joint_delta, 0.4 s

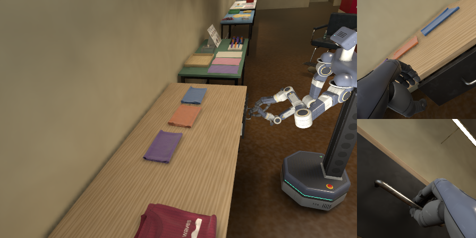R joints 0 11 -25 47 -151 -57 158, 596 -101 707, 96 0 -28, 28 1 96, 0, tips 16 42 123, 22 50 124, 6 46 123, -12 50 121, -27 57 110. L joints 41 74 -95 116 18 -79 80, 520 104 882, 34 -1 -94, -94 0 -34, 39, tips 15 -20 124, 21 -74 126, 4 -74 125, -12 -75 122, -27 -77 109. Torso joints 480. Base. Camera 584 1703 1801, 30 -79 -54, -95 -31 -9

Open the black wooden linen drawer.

R523419499581467502497500t505533482i497482490m499494497r501497499l502493498 L500500500500500500500499t500500500i500499500m500500500r500500500l500501500 B500500500
